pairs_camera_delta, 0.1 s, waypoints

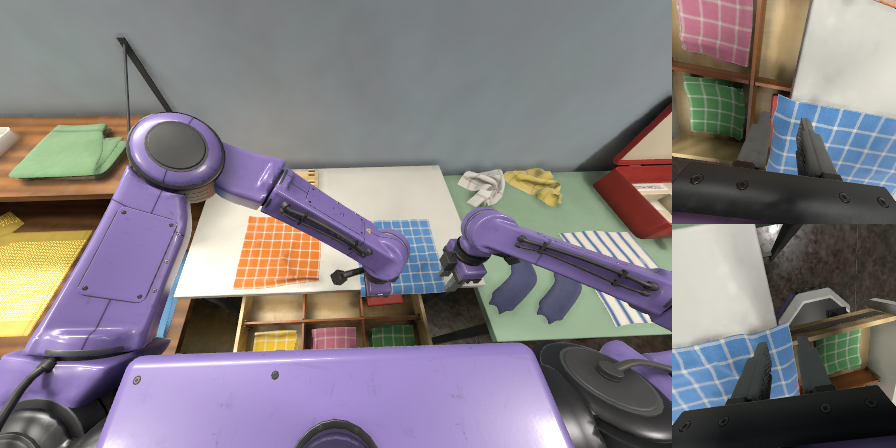R 296 149 594, 0 66 75, 4 75 -66, 32. L 90 163 586, 0 52 85, -4 -85 52, 32. Base. Camera 751, 0 -53 -85

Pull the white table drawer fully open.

R: position x=-41 y=-34 z=+11 grip=+3 | L: position x=-48 y=+0 z=-5 rotation rx=-3.8 ry=-5.2 rz=-8.5 | base forward=+1 left=+0 turn_left=+0.0
